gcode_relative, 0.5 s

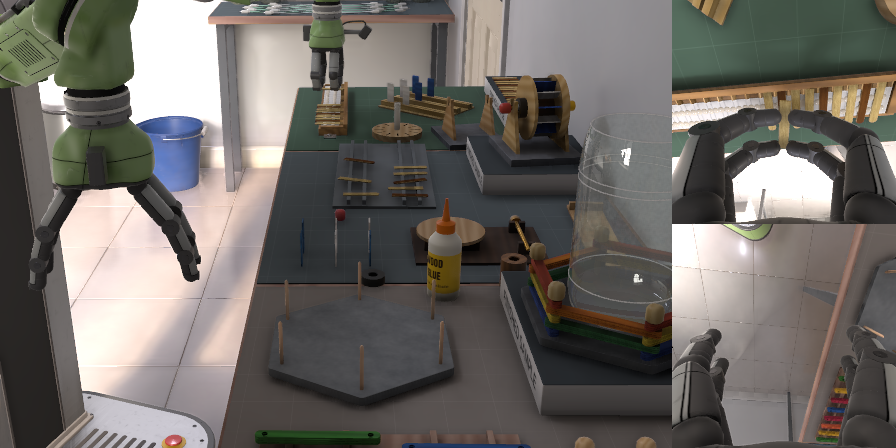R 461 -416 129, 0 0 -100, 89 45 0, 126, tips 18 -74 147, 18 74 147, -18 74 147, -18 -74 147. L 294 592 52, 0 -1 -100, 23 -97 1, 5, tips 18 11 130, 18 -10 131, -18 -11 131, -18 10 131. Base. Camera 951 -1078 503, -33 86 -39, 93 35 -1

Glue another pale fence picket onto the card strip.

T1 G91 G1 X0.0 Y0.5 Z0.2
T2 G91 G1 X-12.7 Y25.6 Z-11.9 A-0.1 B0.1 C4.7 S0.0
